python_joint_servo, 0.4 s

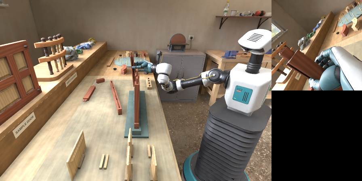R joints 34 58 114 -22 -103 140, 445 -602 280, 76 -64 -13, -64 -77 1, 32, tips 15 24 124, 22 71 125, 4 71 125, -13 73 122, -28 69 109. Torso joints 211. Base. Camera 1136 146 598, -62 -65 -44, -73 69 1
arm.servo_j([0.588, 1.014, 1.995, -0.381, -1.806, 2.449])
arm.gripper.move(0.032)
arm.move_thumb(0.015, 0.024, 0.124)
arm.move_index(0.022, 0.071, 0.125)
arm.move_middle(0.004, 0.071, 0.125)
arm.move_ring(-0.013, 0.073, 0.122)
arm.move_little(-0.028, 0.069, 0.109)
torso.move(0.211)
base.move(0.000, 0.000, 0.000)

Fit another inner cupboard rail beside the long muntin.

arm.servo_j([0.594, 0.791, 2.009, -0.732, -1.760, 2.377])
arm.gripper.move(0.017)
arm.move_thumb(0.015, 0.047, 0.117)
arm.move_index(0.021, 0.058, 0.122)
arm.move_middle(0.004, 0.066, 0.123)
arm.move_ring(-0.012, 0.067, 0.120)
